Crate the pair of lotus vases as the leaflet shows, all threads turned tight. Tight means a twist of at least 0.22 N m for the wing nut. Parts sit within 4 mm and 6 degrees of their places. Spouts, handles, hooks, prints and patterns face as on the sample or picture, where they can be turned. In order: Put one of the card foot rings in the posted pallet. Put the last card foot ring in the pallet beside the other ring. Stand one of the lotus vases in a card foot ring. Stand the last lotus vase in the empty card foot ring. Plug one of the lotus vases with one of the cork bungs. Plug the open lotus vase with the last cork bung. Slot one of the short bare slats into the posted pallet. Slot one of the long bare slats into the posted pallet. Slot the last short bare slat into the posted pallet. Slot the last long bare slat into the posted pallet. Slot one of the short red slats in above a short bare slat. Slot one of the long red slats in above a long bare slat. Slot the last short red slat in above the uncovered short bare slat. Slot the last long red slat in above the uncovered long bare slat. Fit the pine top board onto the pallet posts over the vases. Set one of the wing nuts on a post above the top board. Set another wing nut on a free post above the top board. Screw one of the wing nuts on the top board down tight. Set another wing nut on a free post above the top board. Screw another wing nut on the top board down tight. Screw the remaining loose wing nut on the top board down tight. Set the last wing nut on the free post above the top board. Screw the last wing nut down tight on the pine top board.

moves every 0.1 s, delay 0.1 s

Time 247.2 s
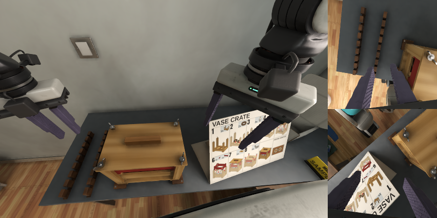C546 R540565292499600500429499570090e614517285 L420577298500600500592500539034e369516244 E488546

R509498504
hold
R500500500
hold
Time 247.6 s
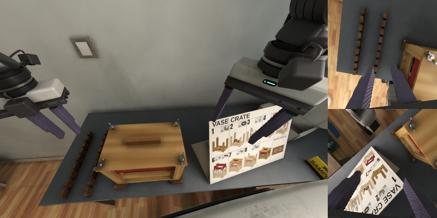C546 R544564293500600500429500570090e615518284 L420577298500600500592500539034e369516244 E488546

R500500500 L500500500500500500540
L500500500500500500540
L500500500500500500540
L500500500500500500540
L500500500500500500540
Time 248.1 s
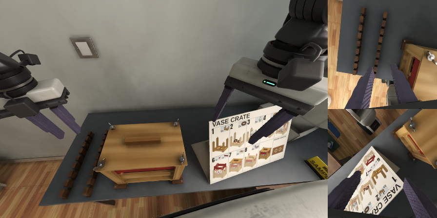C546 R544564293500600500429500570090e615518284 L420577298500600500592500539057e369516244 E488546

L500500500500500500522
hold
hold
hold
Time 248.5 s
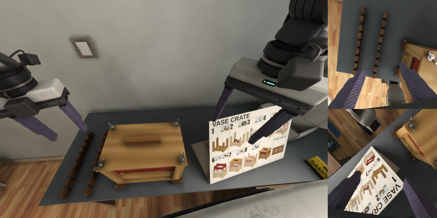C546 R544564293500600500429500570090e615518284 L420577298500600500592500539082e369516244 E488546

hold
hold
hold
hold
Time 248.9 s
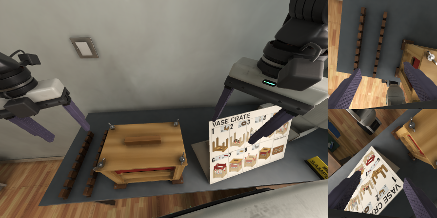C546 R544564293500600500429500570090e615518284 L420577298500600500592500539090e369516244 E488546

hold
hold
hold
hold
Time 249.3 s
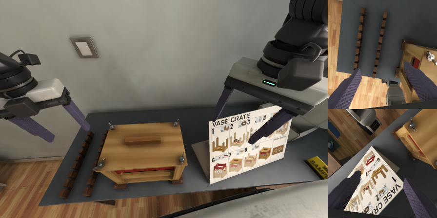C546 R544564293500600500429500570090e615518284 L420577298500600500592500539090e369516244 E488546

done
